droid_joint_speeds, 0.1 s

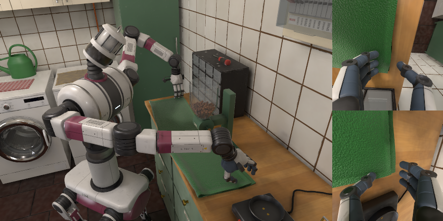R joints 105 4 81 33 -67 -62 -27, 807 -15 931, 28 40 -87, 55 68 49, 54, tips 0 -36 145, 23 35 147, 0 35 147, -23 35 147. L joints 55 134 111 125 -71 -59 -54, 238 574 917, 1 0 -100, -69 72 -1, 42, tips 0 31 145, 23 -29 147, 0 -29 147, -23 -29 147. Torso joints 153. Camera 920 -774 1640, -43 76 -49, 88 47 -6

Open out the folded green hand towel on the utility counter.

[0.09, 0.05, -0.13, 0.21, -0.13, 0.02, -0.41, 0.56, 0.000, 0.000, 0.000, 0.000, 0.000, 0.000, 0.000, 0.000, 0.000, 0.000, 0.000, 0.000, -0.01, -0.01, 0.03, -0.01, 0.01, -0.03, 0.01, 0.61, 0.000, 0.022, 0.000, 0.000, -0.018, 0.000, 0.000, -0.013, 0.000, 0.000, -0.018, 0.000, -0.001]
